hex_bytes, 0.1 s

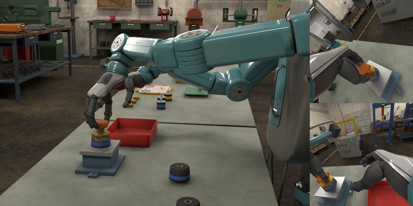R -129 311 1319, -27 61 -75, -94 0 34, 71, tips 15 4 124, 21 90 126, 4 90 125. L -150 328 1161, 0 100 0, 55 0 84, 38, tips 15 -20 124, 22 -73 125, 4 -74 124. Base. Camera 459, 0 23 97, 100 -1 0

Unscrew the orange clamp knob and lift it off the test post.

80080080080080080041A8008008008008008008008008008657B07FF8177F283C92C80281A8038027E47FE8007E67FD800800800
